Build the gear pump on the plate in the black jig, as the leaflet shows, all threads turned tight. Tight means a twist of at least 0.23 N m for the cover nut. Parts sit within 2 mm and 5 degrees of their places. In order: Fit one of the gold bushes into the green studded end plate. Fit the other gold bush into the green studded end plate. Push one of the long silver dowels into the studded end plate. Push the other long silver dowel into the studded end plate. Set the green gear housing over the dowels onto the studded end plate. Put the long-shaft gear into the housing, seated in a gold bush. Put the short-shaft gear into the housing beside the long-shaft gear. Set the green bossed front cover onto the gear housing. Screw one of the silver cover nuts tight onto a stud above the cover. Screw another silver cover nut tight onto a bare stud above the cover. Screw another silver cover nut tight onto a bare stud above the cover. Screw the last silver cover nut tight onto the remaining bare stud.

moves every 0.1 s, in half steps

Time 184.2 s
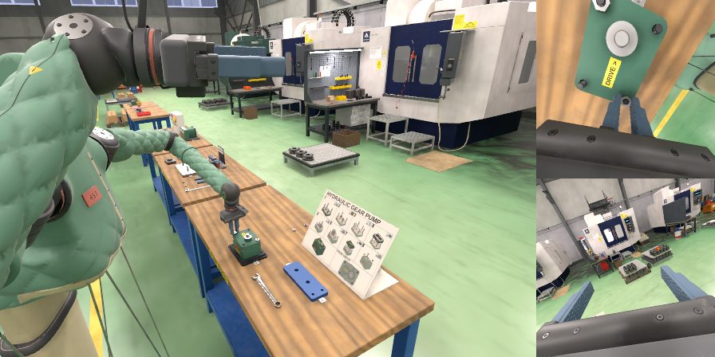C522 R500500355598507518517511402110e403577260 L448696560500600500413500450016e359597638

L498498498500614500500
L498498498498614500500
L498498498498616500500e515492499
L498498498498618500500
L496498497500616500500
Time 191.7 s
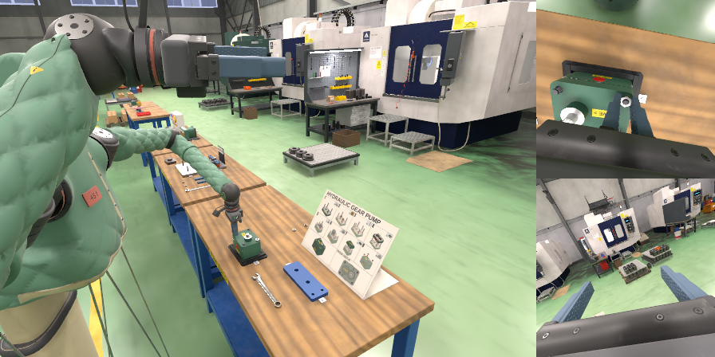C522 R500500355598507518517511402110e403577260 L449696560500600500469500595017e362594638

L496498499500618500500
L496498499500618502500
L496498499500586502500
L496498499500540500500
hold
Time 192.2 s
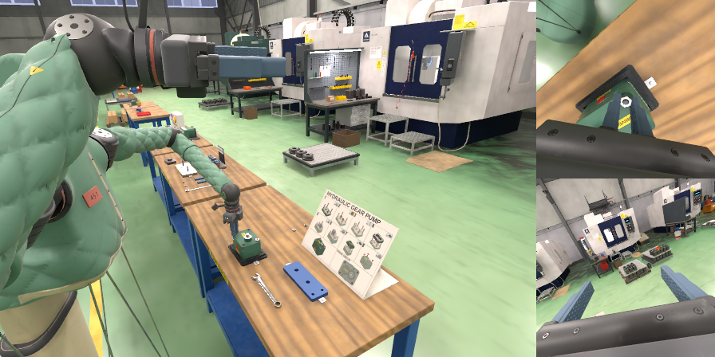C522 R500500355598507518517511402110e403577260 L449696560500600500537500593017e363592638

hold
L498498500500500500500
hold
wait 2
L496498501500494500510
L496498501500486500508
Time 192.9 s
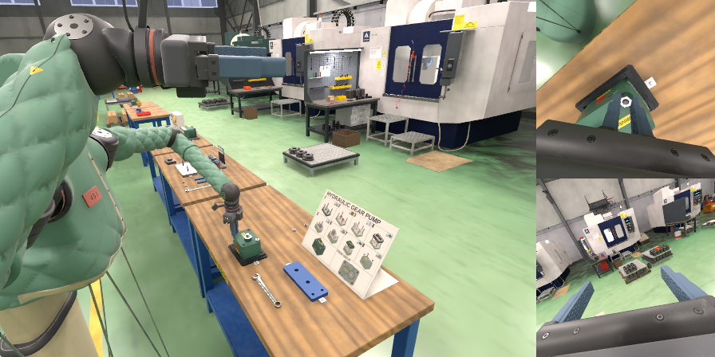C522 R500500355598507518517511402110e403577260 L449696560500600500535500593017e363592638

L496498501500460500500
L496498499500432500500
L498498500500406500500
L498498500500394500500
L498498502498388500500e503510496
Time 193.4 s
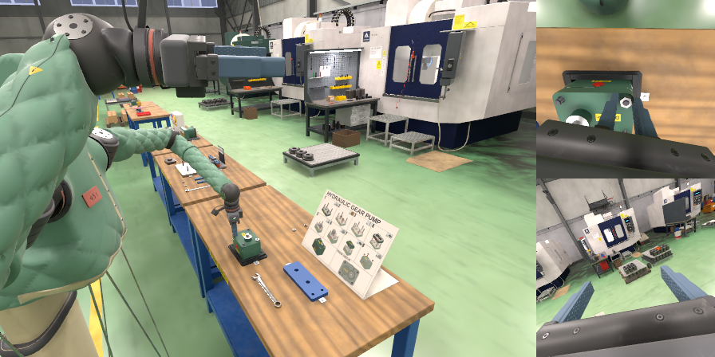C522 R500500355598507518517511402110e403577260 L448696560500600500465500594025e362594638

L498498502498388500500
L500498502500388500500
L498500500500388500500
L498498500500386500500e505510497
L496498499500386500500
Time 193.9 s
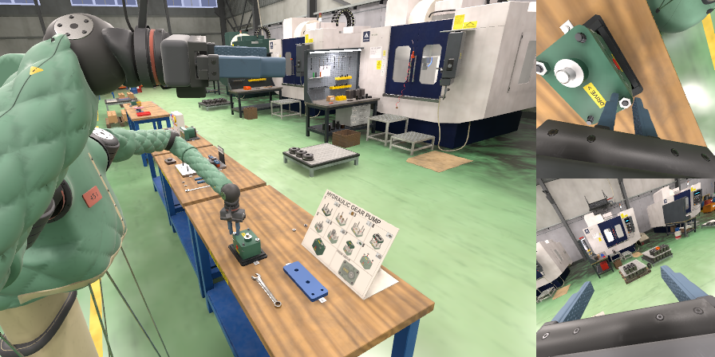C522 R500500355598507518517511402110e403577260 L448697560500600500402500520025e360596638

L500496500500388500500
L498498500500386500500
L498498502500386500500e503512496
L498498502500386498500
L498498502500388498500
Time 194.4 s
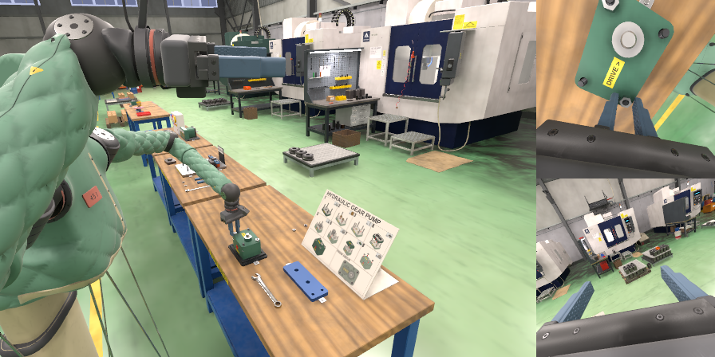C522 R500500355598507518517511402110e403577260 L449696560500600500432500427025e359598638

L496498499500386500500e503512496
L498498500500390500500
L500498500500386500500
L498498502500386500500
L498498502500388500500e503512496
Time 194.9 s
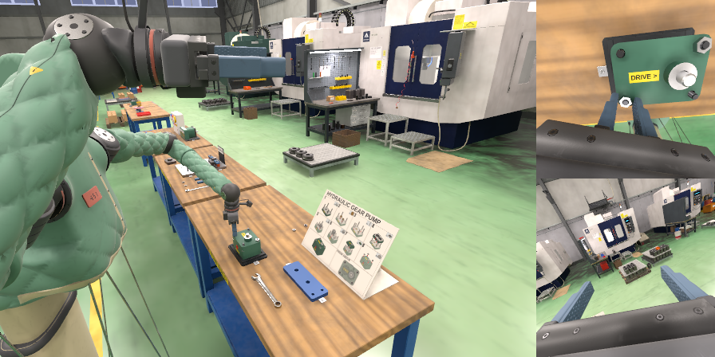C522 R500500355598507518517511402110e403577260 L449696560500600500526500403025e357600637

L498498500500386500500
L498498500500388500500
L498498500500388500500e503512496
L498498502500388500500
L498498502500388500500
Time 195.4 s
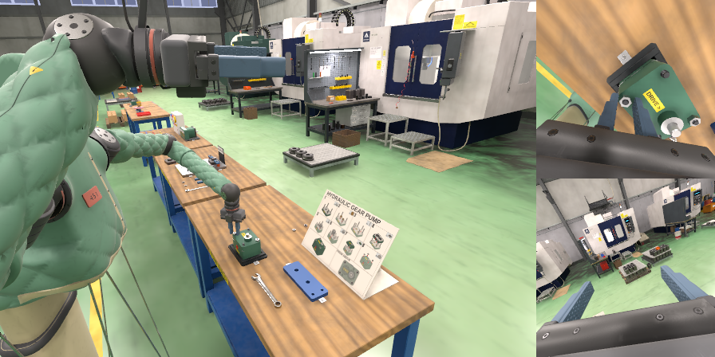C522 R500500355598507518517511402110e403577260 L449696560500600500596500471025e356602637

L498498500500388500500
L498498500500426500500
L498498500500466500500
L498498502
hold
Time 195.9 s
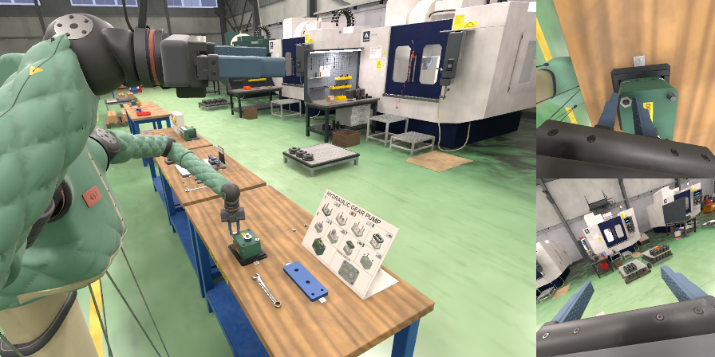C522 R500500355598507518517511402110e403577260 L448697560500600500599500515025e355604636

hold
hold
L498498500500500500475
hold
hold
hold
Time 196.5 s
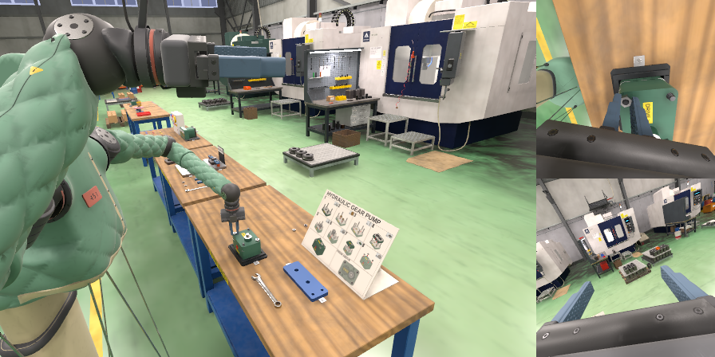C522 R500500355598507518517511402110e403577260 L449697560500600500599500515016e355604636

L498498502500514500500
L498498502500544500500e512494500
L498498500500574498500
L498498500500596498500
L498498500500608500500
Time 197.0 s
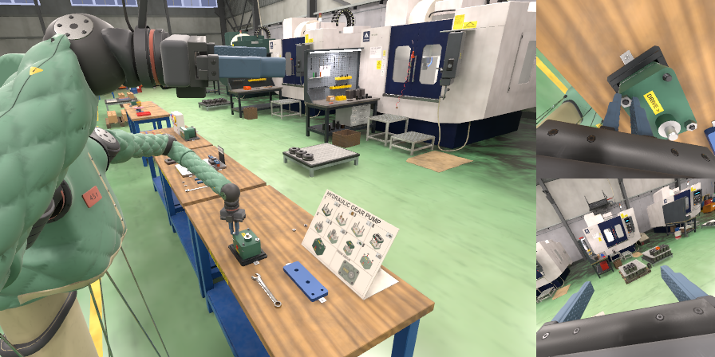C522 R500500355598507518517511402110e403577260 L448697560500600500591500460016e356603637

L498498500500614500500
L500498500500616500500e514492501
L500498500500618500500
L500498500500616500500
L500498500498614498500
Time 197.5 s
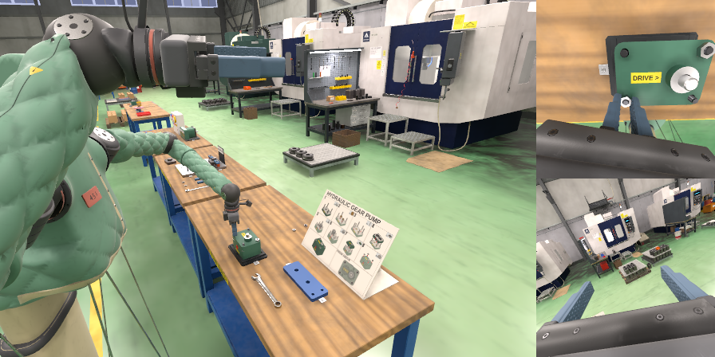C522 R500500355598507518517511402110e403577260 L448697560499600500512500401016e358600637

L500498500498616498500
L500498500500616500500e515494499
L500498500500614500500
L500498498500616500500
L500498498498616500500
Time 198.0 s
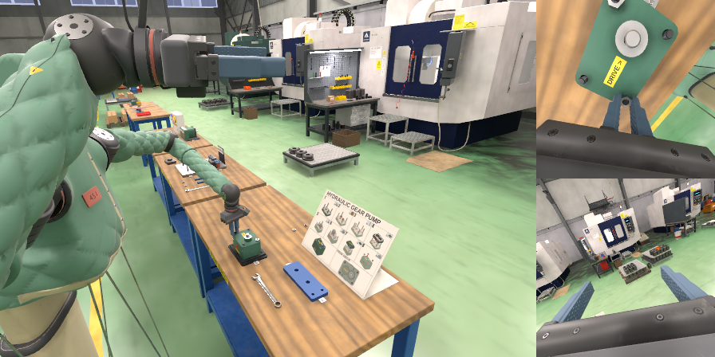C522 R500500355598507518517511402110e403577260 L448697560500600501420500440016e359598638

L498498498498618500500e516488499
L498498498498616500500
L498498498498614500500
L498498498500616500500
L498498498500602500500
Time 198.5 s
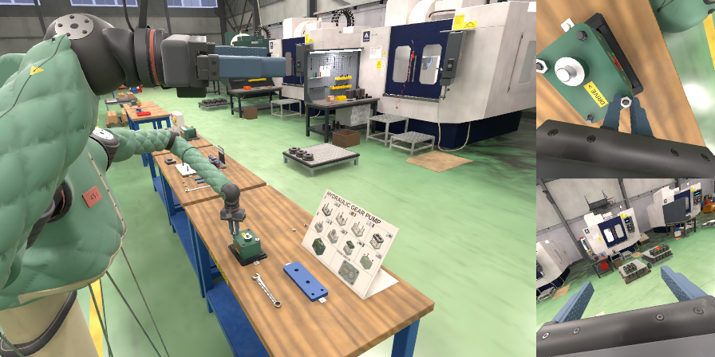C522 R500500355598507518517511402110e403577260 L449697560500600500408500538016e361595638

L498498498500582500500
L498498498500564500500
L498498498500558500500
L498498498500558500500
L498498498500558500500
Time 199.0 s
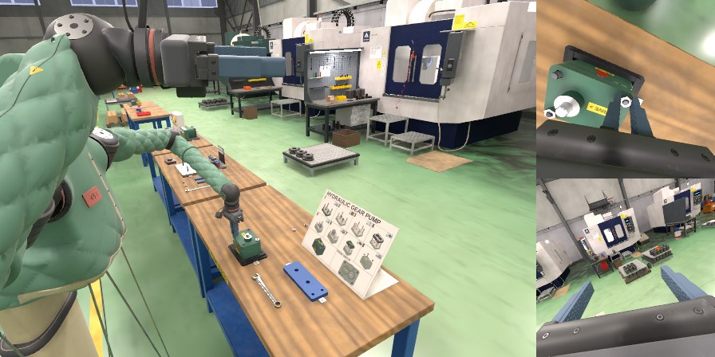C522 R500500355598507518517511402110e403577260 L449697560500600500442500582016e361595638

L498498500500548500500
hold
hold
L498498500500496500500
hold
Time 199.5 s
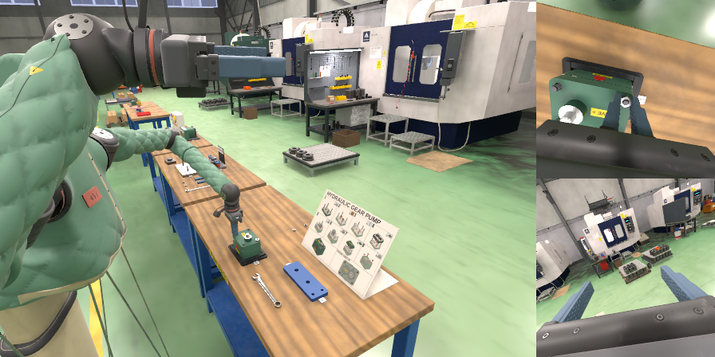C522 R500500355598507518517511402110e403577260 L449697560500600500454500589016e361595638

hold
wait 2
L498498500500500500510
L498498500500500500509
hold
hold
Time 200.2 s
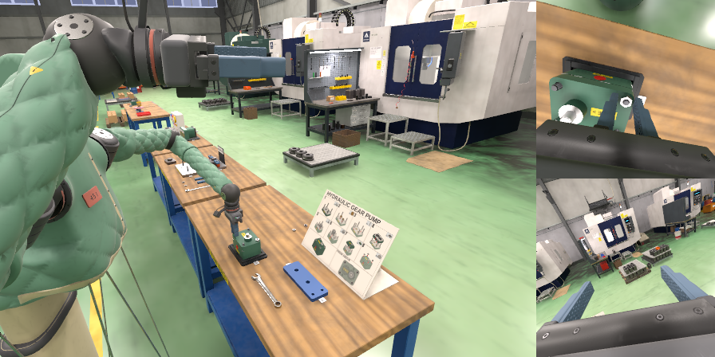C522 R500500355598507518517511402110e403577260 L449697560500600500453500588025e361595638

L498492502
L498480502
L500468502
L504464503500496500500
L515468507500484500500
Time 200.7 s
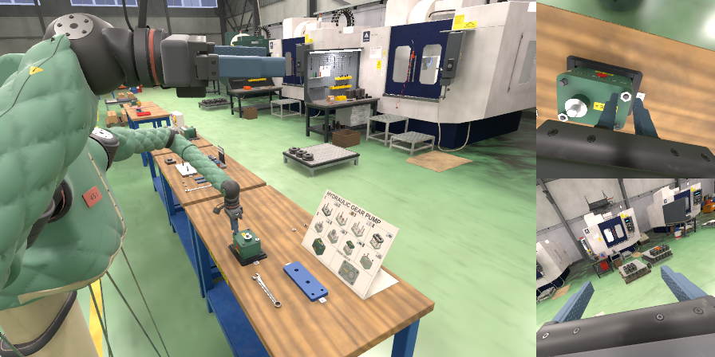C522 R500500355598507518517511402110e403577260 L449692560500600500453500588025e360593638

L532476515500466500500
L550484525500448500500
L565490530500434500500
L573492531500428500500
L575494534500424500500e546514487
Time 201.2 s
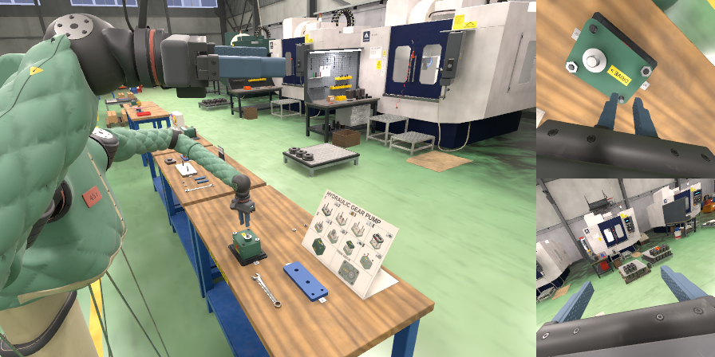C522 R500500355598507518517511402110e403577260 L463688566500600500418500557025e366595637

L574496536500424498500e548510485
L573496533500426498500e548514483
L575498534500424498500e547522481
L575500534500424498500
L575502534500424500500
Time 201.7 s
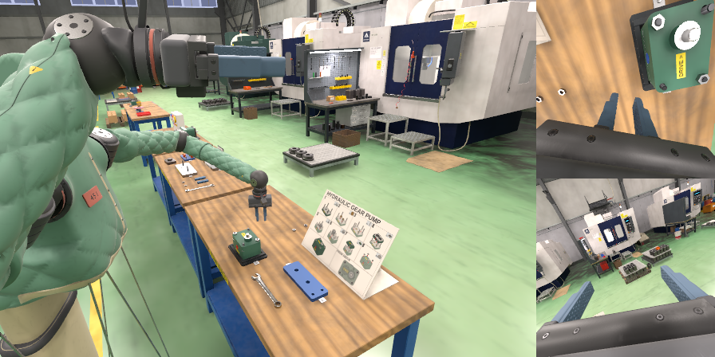C522 R500500355598507518517511402110e403577260 L483688576500600500400500492025e376598634

L575502534500424500500
L575504534500424498500
L575504534500424498500
L573506533500426500500
L573506533500426498500e562520468
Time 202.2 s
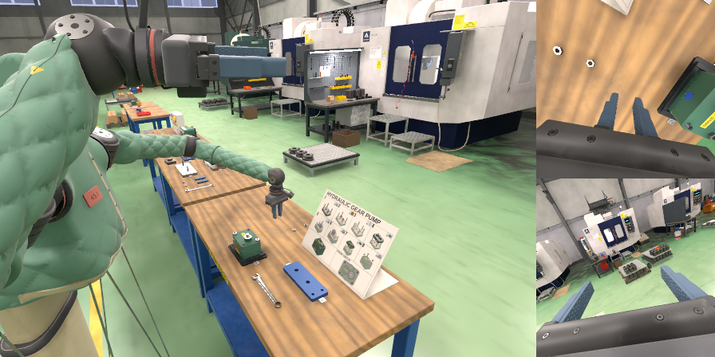C522 R500500355598507518517511402110e403577260 L503690585499600499428499430025e387604628

L573510533502424498500
L571512533502426498500
L563514529500436500500
L550516525500448498500
L534526515500464498500
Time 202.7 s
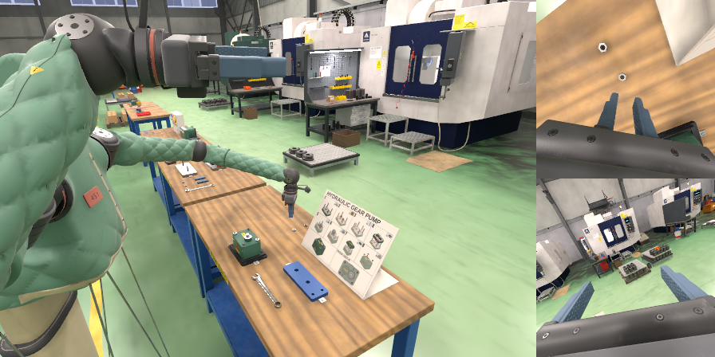C522 R500500355598507518517511402110e403577260 L520694593500600499481499402025e400608621

L515540507502482498500
L503554505
L498562502
L498558500
L498542502
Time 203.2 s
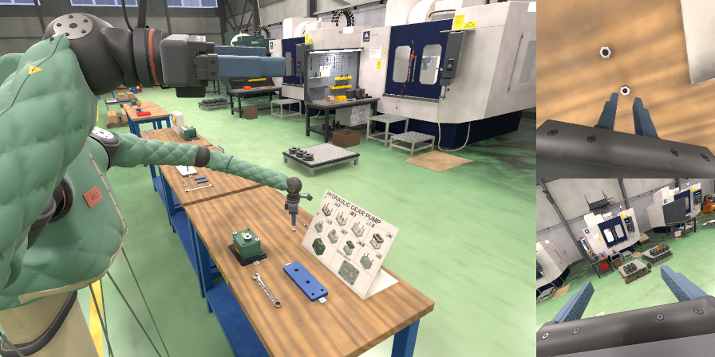C522 R500500355598507518517511402110e403577259 L522708594500600500489500401025e403615617

L498522500
hold
L498498500
hold
hold
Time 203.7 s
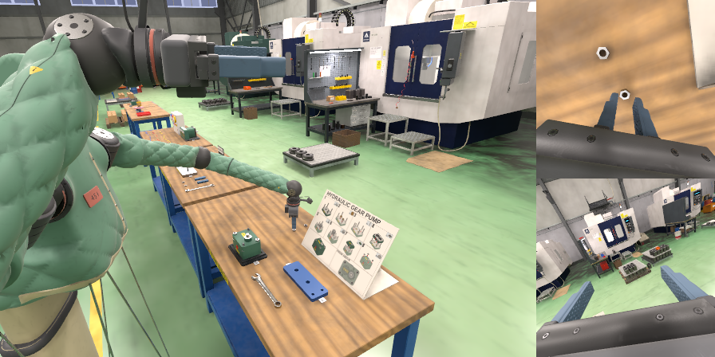C522 R500500355598507518517511402110e403577259 L522711594500600500488500401025e403616616

hold
L498506502498500500505
L498514502498498500500
L497520504
L497520504
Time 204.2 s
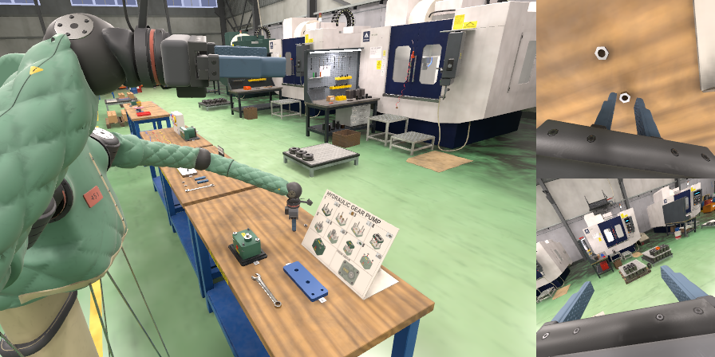C522 R500500355598507518517511402110e403577260 L522714594500600499489500401030e403617616

L497520504
L498516502
L498508500
hold
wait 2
L498498502500500500470
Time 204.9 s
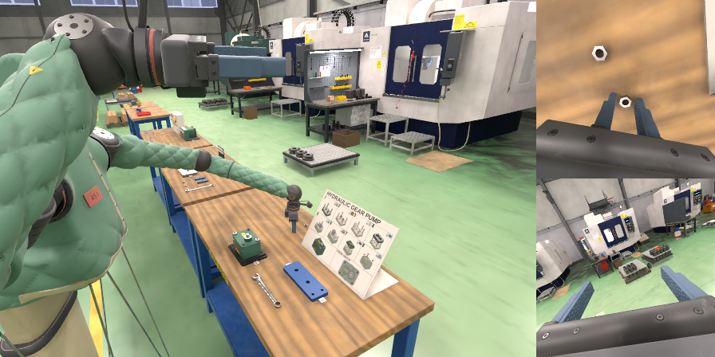C522 R500500355598507518517511402110e403577260 L522717594500600500489500401030e404619615

hold
hold
hold
hold
hold
L498492500
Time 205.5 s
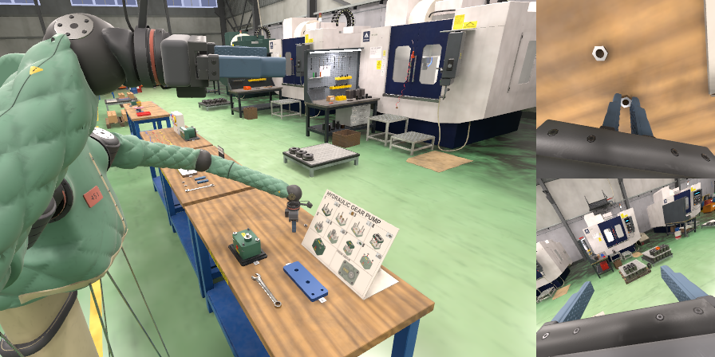C522 R500500355598507518517511402110e403577260 L522717594500600500489500401016e404619614

L496484499
L496466501500498500500
L494446501500496500500
L482430496500484500500
L462424486500466500500
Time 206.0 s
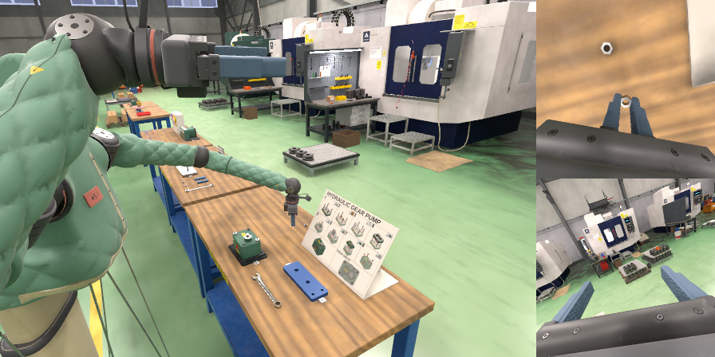C522 R500500355598507518517511402110e403577260 L520705593500600500498500400016e401615618

L443430478500448500500
L432442472500438502500
L426452470498430502500e460482526
L426464470498430502500
L423468470500426500500
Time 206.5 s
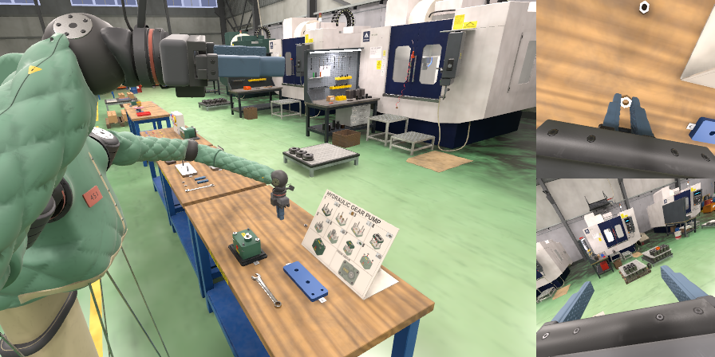C522 R500500355598507518517511402110e403577260 L503693585500600500552500415016e388608627

L421474467500426502500
L421478467500426502500
L425480468498426500500
L421484467500424500500
L423486468500426500500
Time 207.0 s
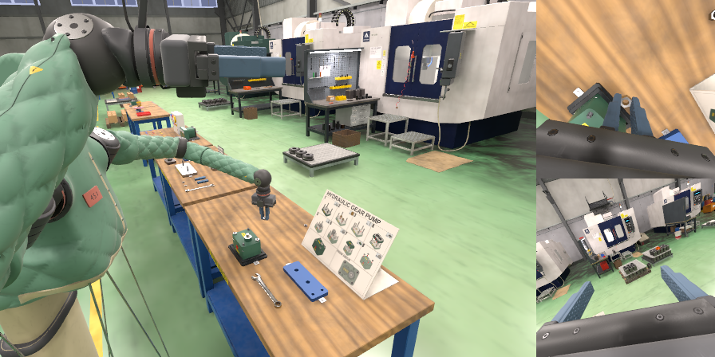C522 R500500355598507518517511402110e403577260 L483688576500600500594500466016e374606632

L423490468500426502500
L424494470498428502500e467492512
L432498472498434500500e472494508
L443502478500446500500e478498506
L457510483500460502500
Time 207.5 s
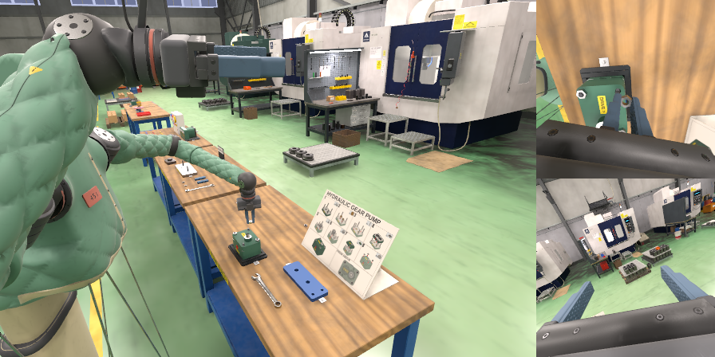C522 R500500355598507518517511402110e403577260 L467687569500600500598500522016e363603636

L473516490500474502500
L485520495500486500500
L492518498
L496512499
hold
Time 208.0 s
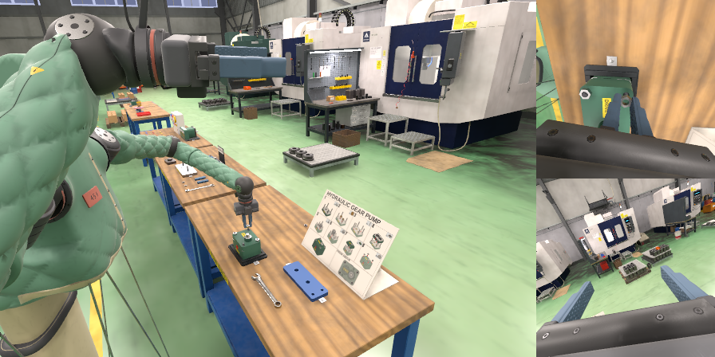C522 R500500355598507518517511402110e403577260 L464692568500600500595500531016e362605635

hold
hold
L498500502
L500506502
L500510502
L498510500
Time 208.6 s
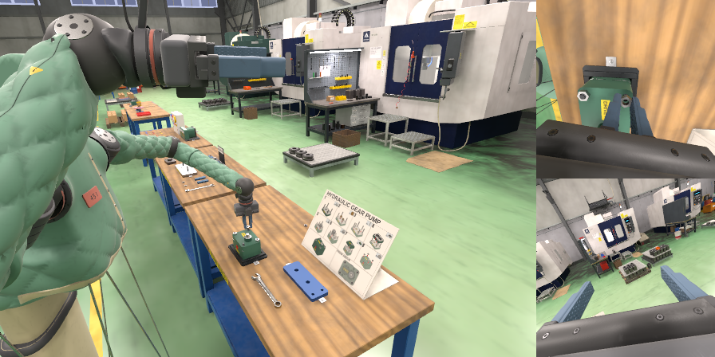C522 R500500355598507518517511402110e403577260 L464694568500600500595500530016e362605635

L498508500
L498508500
L498506500
hold
hold
hold
